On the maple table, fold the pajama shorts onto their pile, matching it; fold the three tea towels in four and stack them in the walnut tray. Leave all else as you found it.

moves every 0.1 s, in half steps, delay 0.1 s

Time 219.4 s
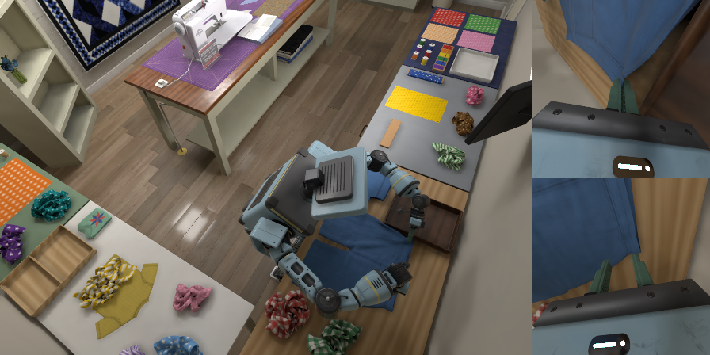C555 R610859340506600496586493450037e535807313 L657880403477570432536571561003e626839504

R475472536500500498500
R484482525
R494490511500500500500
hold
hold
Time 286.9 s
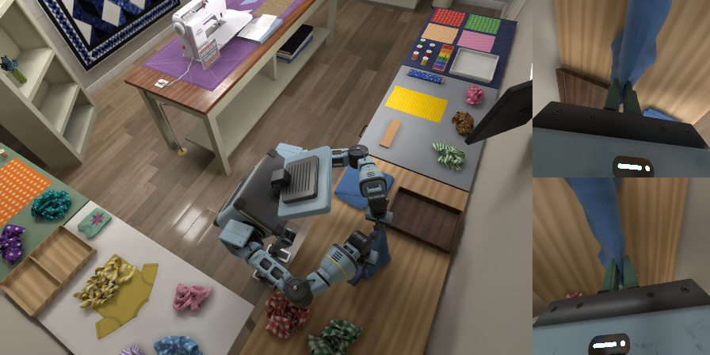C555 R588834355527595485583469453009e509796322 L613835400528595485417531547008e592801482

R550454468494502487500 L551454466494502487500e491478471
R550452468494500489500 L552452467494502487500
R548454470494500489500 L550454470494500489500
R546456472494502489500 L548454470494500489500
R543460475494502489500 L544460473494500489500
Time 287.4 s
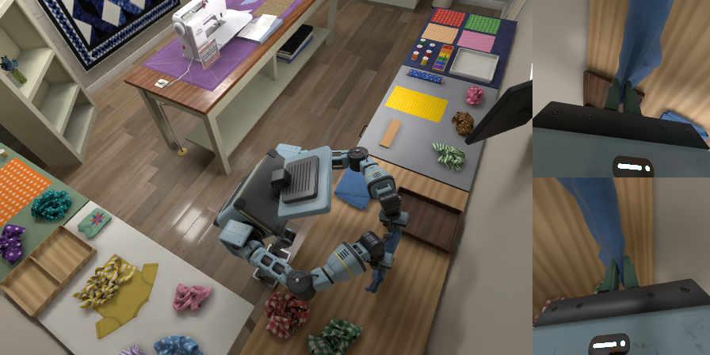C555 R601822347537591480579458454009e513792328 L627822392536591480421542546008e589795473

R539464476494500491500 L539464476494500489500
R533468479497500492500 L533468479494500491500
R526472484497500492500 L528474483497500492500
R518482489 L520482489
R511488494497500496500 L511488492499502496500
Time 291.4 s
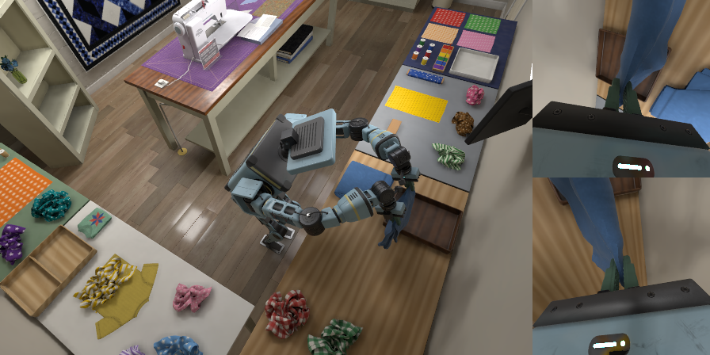C555 R622813399544587476574450455009e527789393 L649813443544587475426550545008e598792524

L498498500 B488540499
B488540499
B489539499
B489538499
B489537500
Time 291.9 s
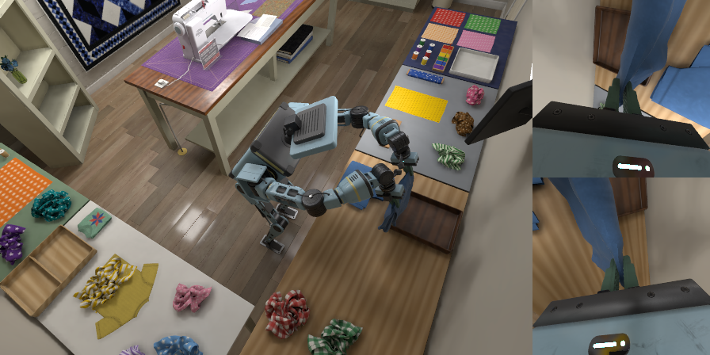C555 R627813420543587475574450455009e531789415 L653813464543587475426550545008e602792545

B489536500
B489535499
B490534499
B491532499
B491530500
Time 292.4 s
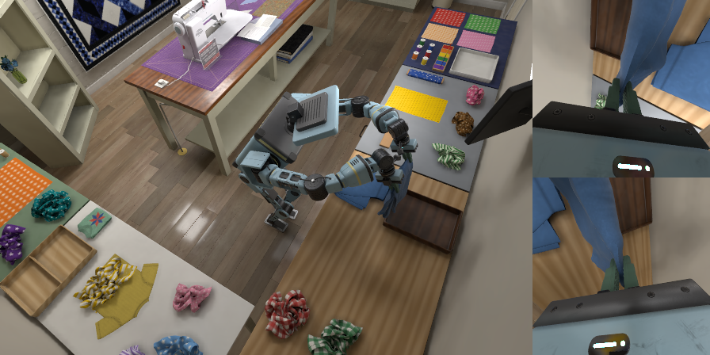C555 R631813442543587475574450455009e536789438 L657813486543587475426550545008e608792568

B491528500
B492526499
B493524499
B494521500
B494519500
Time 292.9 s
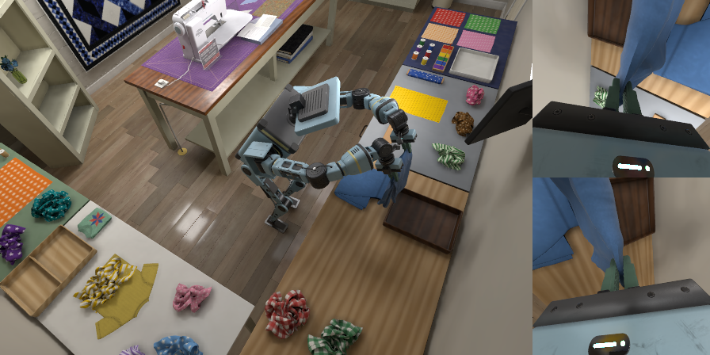C555 R634813456543587475574450455009e539789452 L660813500543587475426550545008e610792582

B495516499
B496513499
B497511500
B498508500
B498505500
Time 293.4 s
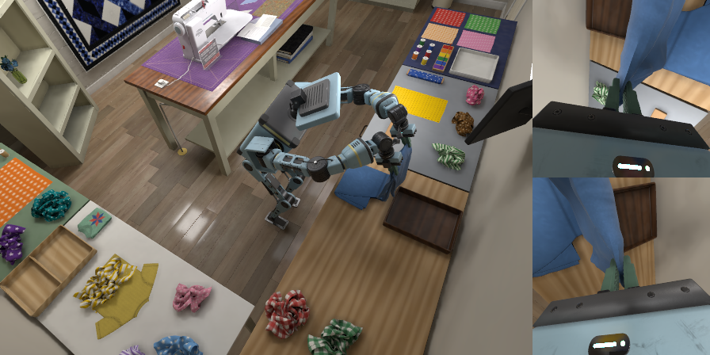C555 R635813463543587475574450455009e540789458 L662813507543587475426550545008e612792588

B499503500
hold
hold
hold
hold
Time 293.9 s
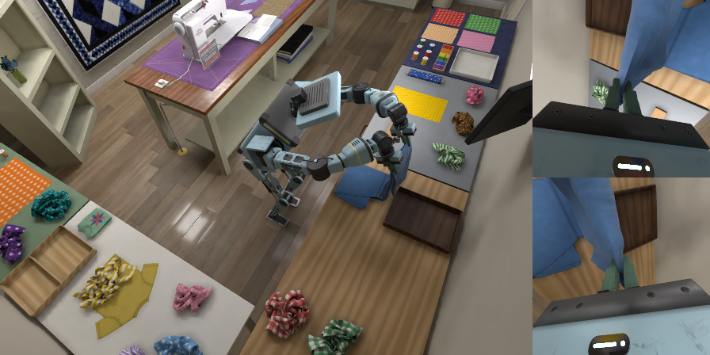C555 R636813465543587475574450455009e540789460 L662813508543587475426550545008e612792590

hold
hold
hold
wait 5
R500506498 L500506498
R499512496500500498500 L499512496500500498500
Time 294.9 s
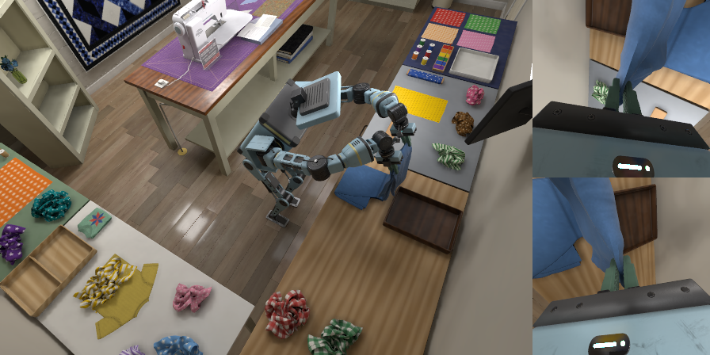C555 R635813465543587475574450455009e540789460 L662813508543587475426550545008e612792590

R501522494499500496500 L501522494499500496500
R501528494499500496500 L503530493499500496500
R501532494499500496500 L503534493499500496500
R501532494499500496500 L501534496497500496500
R499534496499500496500 L498534498497500496500
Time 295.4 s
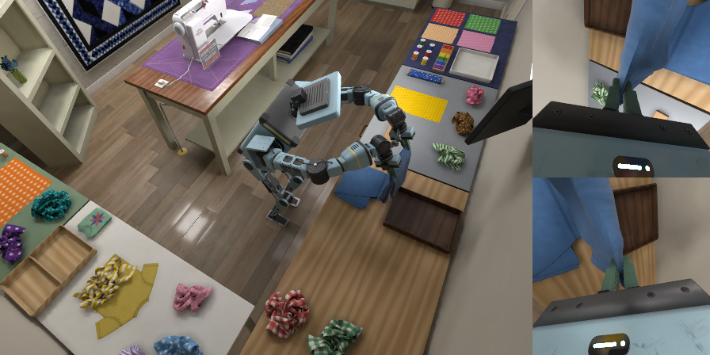C555 R636819463545585475573448455009e539792456 L663819507546585475428552545008e613796590

R498534500497500496500 L496534501
R494536503497500496500 L494536501497500496500
R492536503 L492538501
R490538504499500496500 L490538504499500496500
R489538506 L488538504e506512515
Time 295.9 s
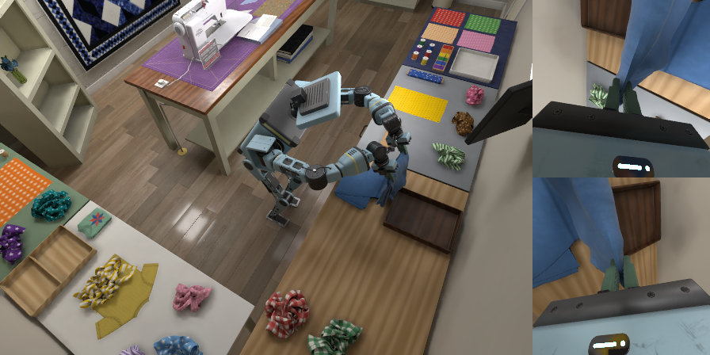C555 R635830463548584473571445456009e536798450 L661830507548583473429555544008e616803595

R487538506497500496500 L489538506497500496500
R485536506497500496500 L487536508
R481536509497500496500 L479536509497500496500
R474534512497500496500 L472536513497500494500
R462538518497500494500 L462538518497500494500
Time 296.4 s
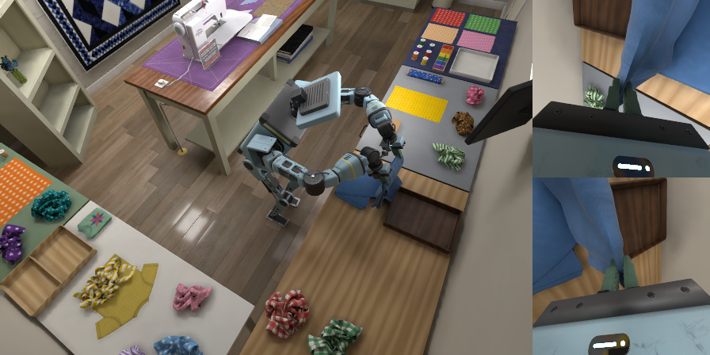C555 R631840465551581472569442457009e533803445 L657840509551581472431558543008e618807601

R455538523497500494500 L457540525497500494500
R451538526497500494500 L451536526497500494500
R451536526497500494500 L450536526497500494500
R453532524497500494500 L453532524497500494500e503508530
R457526523497500494500 L459528523497500496500
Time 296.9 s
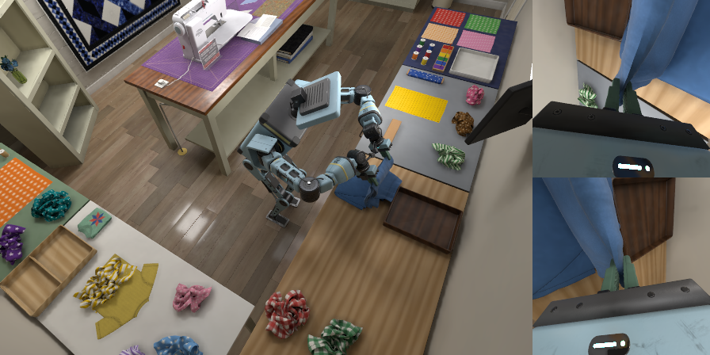C555 R620850471555578470566437459009e528807440 L646850514555578470434563541008e620812608

R468518517 L468518517498500498500
R479514509500500498500 L480516511498500498500
R490506504 L490506504
hold
L500498500
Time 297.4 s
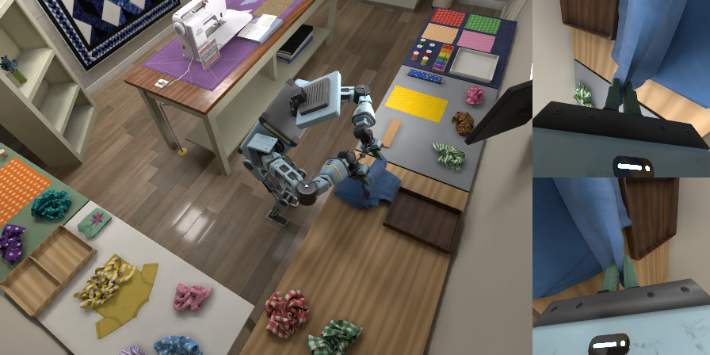C555 R612854475557576469564435460009e525809438 L639855518557575468436566540008e620814612

hold
hold
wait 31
R494504503 L492506503
R485510508498500498500 L485512508500500498500
R472520515497500496500 L474520514499500496500
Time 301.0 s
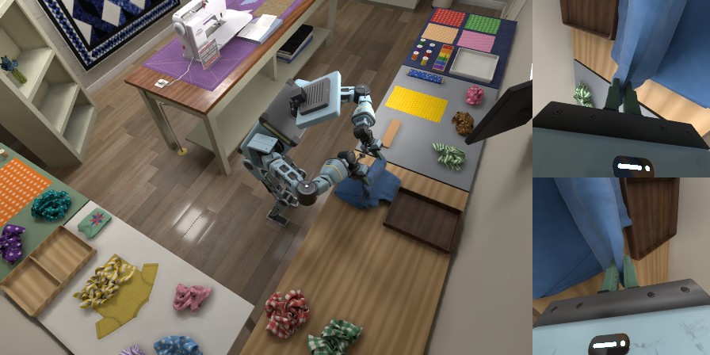C555 R611855475557576469564435460009e524809438 L638855519557575468436566540008e620814613

R463528520497502494500e493508493 L463528520497500494500
R455536523497502494500 L455536523497500494500
R451538526497500494500 L451540526497500494500
R450540526497500494500 L450540526497500494500
R451542526497500494500 L450542526497500494500e499524504
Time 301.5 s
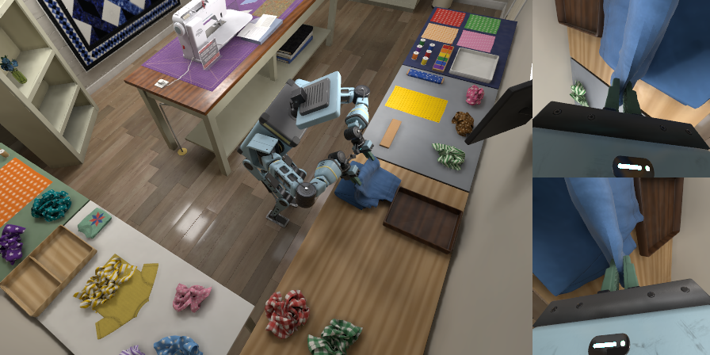C555 R600864481561572466561430462009e523814436 L627864525561572466439570538008e620821616

R455540523497500494500 L455538523497500494500e501520506
R461534520497500494500 L463534520497500494500e498524500
R468532517497500494500 L468532517497500494500e498524498
R474528514497500494500 L472530513497500494500e497524494
R476530512497500494500 L476530512497500494500e497524496
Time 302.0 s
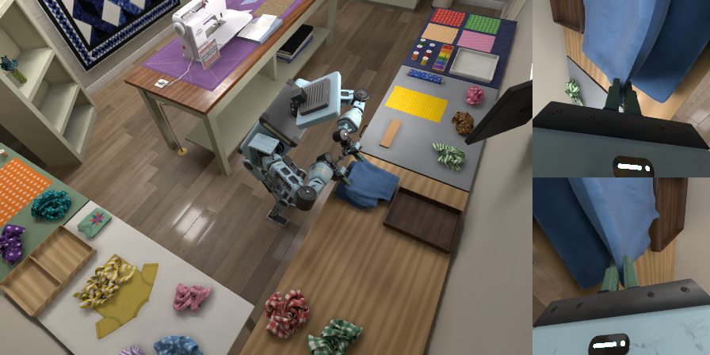C555 R590873486565568465557426464009e524820437 L617873530565568465443574537008e620825616

R476528512497500494500 L478528512495500493500e498522498
R478526512497500494500 L478526512495500495500e495524497
R481522509497500494500 L481522509497500494500e497520494
R487518506497500496500 L487518506e497516496
R492512503497502496500 L490512504499500496500
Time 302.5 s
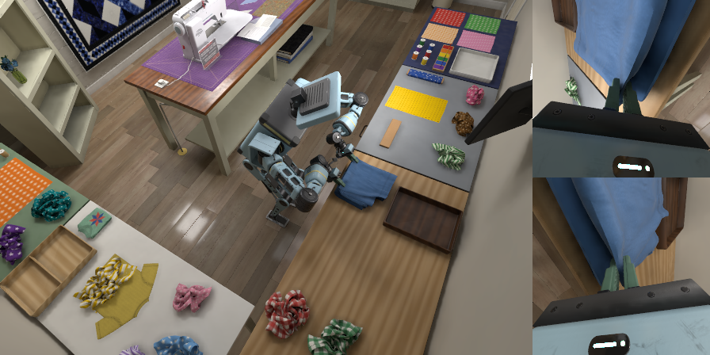C555 R585880489568563463553422466009e525826438 L611880533568563462447578534008e619832615

hold
R498502500500500500500
hold
hold
hold
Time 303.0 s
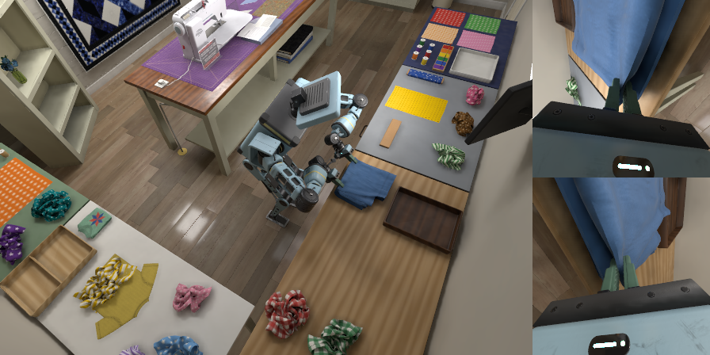C555 R584882490569562462552421466009e525828439 L610882534569561462448579534008e619833614

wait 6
R498500502 L498500502
R496500503 L496502503
R496500503 L496502503
R496500501500500500510 L496502501500500500510
R498500500500500500503 L498500500500500500505
R498498500500500500514 L500498500500500500509
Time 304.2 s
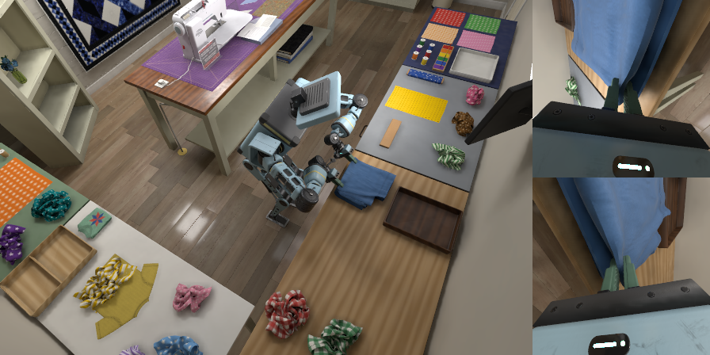C555 R583882490569562462552421467012e525828439 L610882534569561462448579534017e618834614

R500496500 L502494500
R500494500500500500511 L500494500
R494492503 L494492503500500502500
R487492508503500504500 L487492508501500504500
R480492513503500506500e507490503 L478492514503500506500
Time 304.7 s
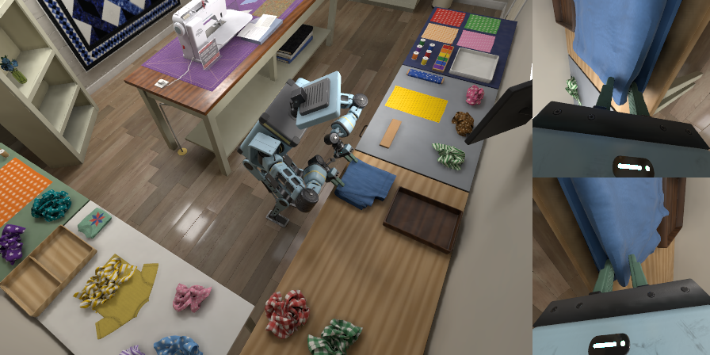C555 R582880490569562462552421466027e525828439 L609881534569562462448578534026e619833615

R472492517503500508500e511482504 L470492517505500507500
R467490519506500509500e511480506 L469490519506500509500
R469488519506500511500e511474506 L469488519506500509500
R474488516506500511500e509474505 L476486516506500509500
R482484511506500509503e502482502 L482484511506500511504
